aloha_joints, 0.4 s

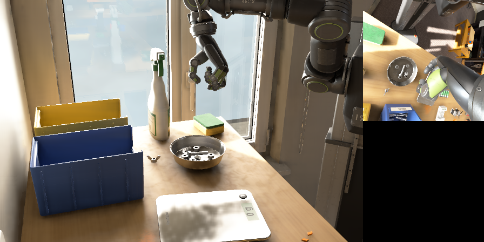R joints 138 -12 -82 91 -125 104 -10, 354 -397 210, 38 -33 -86, -26 86 -44, 11, tips 19 32 98, 21 68 97, 6 50 71, -12 46 64, -26 44 58. Torso joints 716. Camera 1200 -2 530, -81 -43 -40, -47 88 0
[2.409, -0.210, -1.428, 1.595, -2.181, 1.821, -0.178, 0.13, 0.019, 0.032, 0.098, 0.021, 0.068, 0.097, 0.006, 0.050, 0.071, -0.012, 0.046, 0.064, -0.026, 0.044, 0.058, 0.716]

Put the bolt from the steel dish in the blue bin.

[2.507, -0.140, -1.309, 1.739, -2.094, 1.669, 0.019, 0.13, 0.019, 0.032, 0.098, 0.021, 0.069, 0.098, 0.006, 0.050, 0.071, -0.012, 0.047, 0.064, -0.026, 0.043, 0.058, 0.717]
